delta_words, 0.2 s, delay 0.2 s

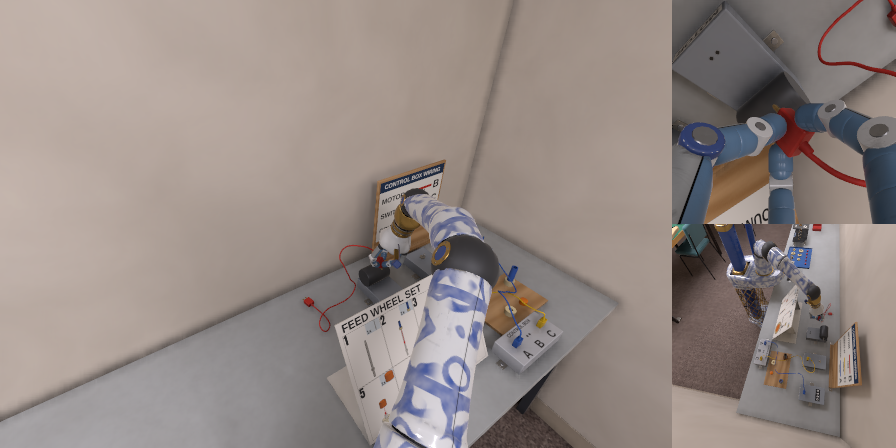R 140 650 740, -22 95 22, -77 -31 56, 14, tips 0 -7 144, 16 8 145, -18 8 145. Base. Head -33 35. Camera 1622, 0 57 82, 100 0 0

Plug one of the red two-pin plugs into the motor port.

R right 37 down 18 away 26 tipnear 7 cw 17 tipleft 2 close 13t500500500i483498492m516498492 B500500500
